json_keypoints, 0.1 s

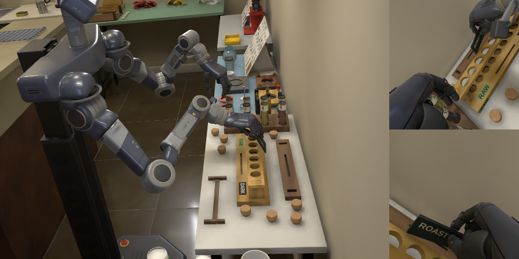R 599 -23 140, 41 -3 -91, 91 -2 41, 0, tips 18 54 119, 22 69 126, 5 33 84, -10 40 66, -21 39 59. L 463 219 219, 0 0 -100, -90 43 0, 48, tips 15 -15 124, 23 -78 125, 6 -78 125, -10 -40 66, -21 -39 60. Base. Camera 552 -1297 929, -11 86 -50, 99 7 -11
{"right": {"points": [549.5, -19.1, 249.3, 589.5, -23.1, 135.8, 607.7, -23.4, 144.0], "thumb": [18.4, 53.5, 119.1], "index": [22.1, 68.5, 126.4], "middle": [5.1, 33.3, 84.0], "ring": [-9.6, 40.3, 65.9], "little": [-21.1, 38.9, 59.4]}, "left": {"points": [462.4, 218.7, 338.9, 431.8, 233.6, 218.9, 493.2, 204.0, 218.9], "thumb": [15.0, -15.0, 124.2], "index": [23.3, -78.1, 125.4], "middle": [6.4, -78.2, 124.9], "ring": [-10.0, -40.0, 66.2], "little": [-21.2, -38.8, 59.7]}, "base": [0.0, 0.0, 0.000]}

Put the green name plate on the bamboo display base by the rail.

{"right": {"points": [501.8, -7.1, 267.0, 547.5, -16.7, 156.0, 565.7, -17.2, 165.5], "thumb": [17.7, 56.0, 117.6], "index": [21.6, 62.8, 125.2], "middle": [5.3, 32.9, 82.5], "ring": [-9.6, 40.5, 65.9], "little": [-20.9, 38.8, 59.4]}, "left": {"points": [462.5, 218.8, 338.8, 431.7, 233.8, 218.8, 493.6, 204.0, 218.8], "thumb": [15.0, -14.8, 124.2], "index": [23.6, -78.9, 125.4], "middle": [6.4, -79.0, 125.3], "ring": [-9.6, -40.3, 66.2], "little": [-20.7, -38.6, 59.2]}}
